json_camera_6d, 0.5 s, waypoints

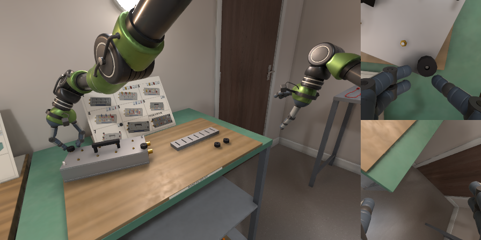R 416 -41 711, -15 44 88, 16 -87 46, 126, tips 0 -75 146, 12 74 147, -12 74 147. L -421 93 666, 6 92 38, -81 27 -53, 28, tips 0 24 146, 12 -21 147, -12 -21 147. Base. Camera 404, -6 -92 -38
{"right": {"position": [0.416, -0.041, 0.711], "rotation": [-0.975, -0.215, -0.061, 0.163, -0.871, 0.464], "gripper": 0.126, "thumb": [0.000, -0.075, 0.146], "index": [0.012, 0.074, 0.147], "middle": [-0.012, 0.074, 0.147]}, "left": {"position": [-0.421, 0.093, 0.666], "rotation": [0.587, 0.272, -0.762, -0.807, 0.268, -0.526], "gripper": 0.028, "thumb": [0.000, 0.024, 0.146], "index": [0.012, -0.021, 0.147], "middle": [-0.012, -0.021, 0.147]}, "base": [0.000, 0.000, 0.000]}

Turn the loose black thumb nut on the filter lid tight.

{"right": {"position": [0.417, -0.041, 0.711], "rotation": [-0.975, -0.215, -0.061, 0.163, -0.871, 0.463], "gripper": 0.126, "thumb": [0.000, -0.075, 0.146], "index": [0.012, 0.074, 0.147], "middle": [-0.012, 0.074, 0.147]}, "left": {"position": [-0.413, 0.108, 0.626], "rotation": [0.587, 0.275, -0.762, -0.808, 0.268, -0.525], "gripper": 0.027, "thumb": [0.000, 0.022, 0.146], "index": [0.012, -0.021, 0.147], "middle": [-0.012, -0.022, 0.147]}, "base": [0.000, 0.000, -0.002]}
